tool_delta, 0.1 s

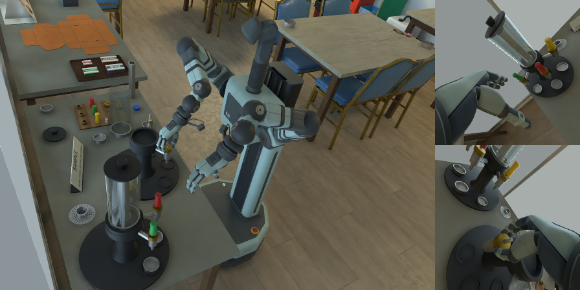R -46 975 1040, 0 100 0, -80 0 -61, 28, tips 11 19 104, 20 59 105, 6 60 105, -9 37 47. L 82 800 722, 0 100 1, 85 0 53, 81, tips 13 10 103, 18 -89 104, 3 -89 105, -11 -90 102. Base. Camera 1939, 10 66 74, 99 -16 0

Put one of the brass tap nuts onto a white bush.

R499500502500500501501t501499500i500501500m500500500r500500500 L501499500500500500500 B500500500
